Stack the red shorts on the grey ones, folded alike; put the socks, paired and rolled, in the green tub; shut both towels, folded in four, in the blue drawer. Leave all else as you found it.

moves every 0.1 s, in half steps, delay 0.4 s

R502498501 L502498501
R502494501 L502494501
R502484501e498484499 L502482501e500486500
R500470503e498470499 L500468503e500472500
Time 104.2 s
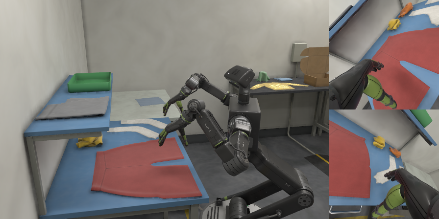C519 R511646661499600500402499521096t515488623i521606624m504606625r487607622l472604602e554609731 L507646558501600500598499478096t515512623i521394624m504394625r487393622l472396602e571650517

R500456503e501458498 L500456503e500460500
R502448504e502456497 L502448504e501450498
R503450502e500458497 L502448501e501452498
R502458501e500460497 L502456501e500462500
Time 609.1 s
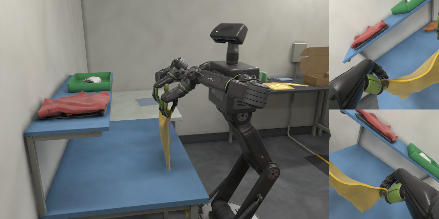C519 R492610618494599488402491480002t515539624i521556625m504556625r487551622l472553609e494596695 L501610562490599510599509510002t515462624i521444625m504445625r488450622l473448609e583572504

R460520498501500496500e502504514 L459520495501500496500
R452518495501500496500 L452516495501500496500
R452518495501500496500 L452516495501500496500
R456520496500500497500 L456520496
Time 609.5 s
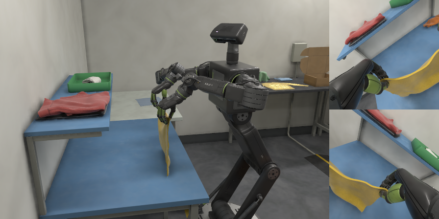C519 R489619618498599489402495480002t515539624i521556625m504556625r487551622l472553609e495595700 L498618561495599510599505510002t515462624i521444625m504445625r488450622l473448609e581574505

R462526498 L461524496
R465528497 L465528497500500500500
R467530498 L468530497
R467532498 L468532497
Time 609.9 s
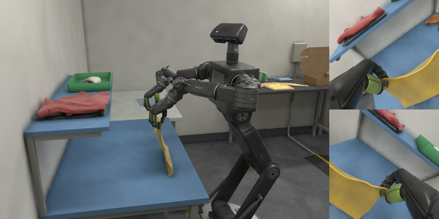C519 R480623617501600490402499480002t515539624i521556625m504556625r487551622l472553609e495596702 L489623559498599510600501510002t515462624i521444625m504445625r488450622l473448609e572574507

R470534498 L468532497
R470534498 L468532497e471508513
R470534498 L468532499e469504515
R467534498 L467530498e469510515
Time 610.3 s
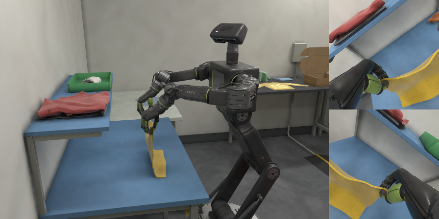C519 R470630616502599490402500480002t515539624i521556625m504556625r487551622l472553609e496599702 L480630558499599511600500510002t515462624i521444625m504445625r488450622l473448609e566576509

R468532497 L468532497
R470532498 L468532497
R467532498 L468532497
R467532498 L468532497
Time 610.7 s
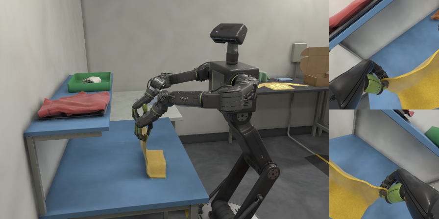C519 R463638615502599490402500480002t515539624i521556625m504556625r487551622l472553609e496603701 L472638557499599511600499510002t515462624i521444625m504445625r488450622l473448609e560578511

R470532498 L468532497
R470532498 L468530497
R470530498 L471528499
R483518500 L483516500
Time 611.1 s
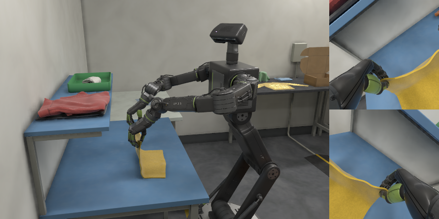C519 R455646614502599490402500480002t515539624i521556625m504556625r487551622l472553609e497606699 L464645556499599511600500510002t515462624i521444625m504445625r488450622l473448609e555582514

hold
hold
hold
hold
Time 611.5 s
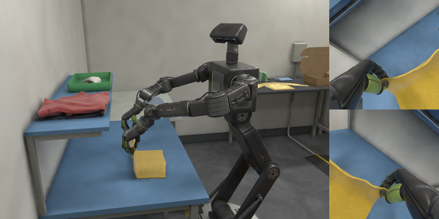C519 R448653612502599490402500480002t515539624i521556625m504556625r487551622l472553609e497609696 L457653555499599511600500510002t515462624i521444625m504445625r488450622l473448609e549586518

hold
R499498502 L500498503
R499498502 L499498504
hold
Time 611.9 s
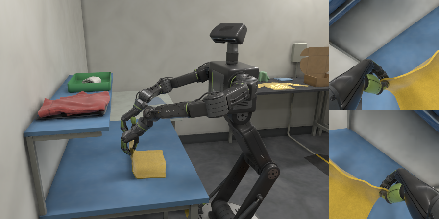C519 R447654612502599490402500480002t515539624i521556625m504556625r487551622l472553609e498609696 L456653554499599510600500510002t515462624i521444625m504445625r488450622l473448609e548586519

hold
hold
hold
R502498501
